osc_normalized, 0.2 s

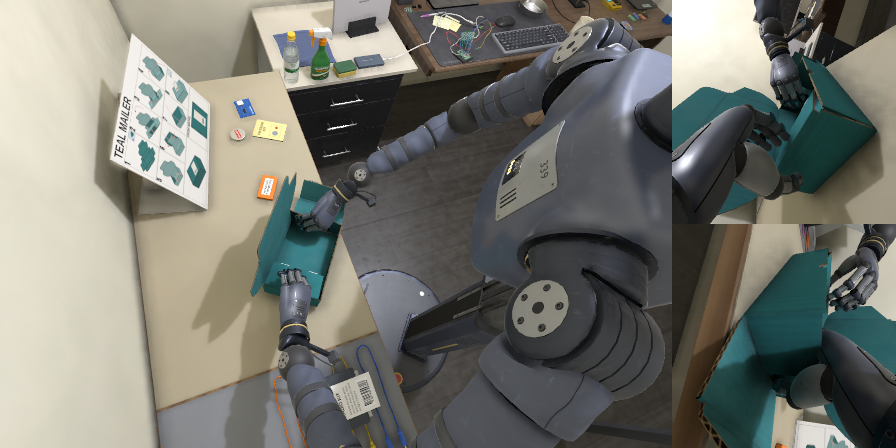R 464 -29 839, 67 19 -71, -20 98 7, 0, tips 16 41 123, 20 52 125, 4 52 124, -12 52 121, -28 53 109. L 415 185 895, 54 -30 -79, -3 93 -37, 45, tips 15 -16 125, 21 -77 125, 4 -77 125, -12 -77 122, -27 -79 109. Base. Camera 313 380 1747, 6 -44 -90, -92 -38 12

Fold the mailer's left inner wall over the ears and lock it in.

[0.000, 0.000, 0.000, 0.000, 0.000, 0.000, 1.00, 0.000, 0.000, 0.000, 0.000, 0.000, 0.000, 0.000, 0.000, 0.000, 0.000, 0.000, 0.000, 0.000, 0.000, 0.000, 0.042, -0.015, -0.105, 0.268, -0.018, 0.031, 0.47, 0.003, -0.060, -0.010, 0.000, 0.032, -0.001, 0.000, 0.018, -0.003, 0.000, 0.026, 0.000, 0.000, 0.027, 0.000, 0.000, 0.000, 0.000]
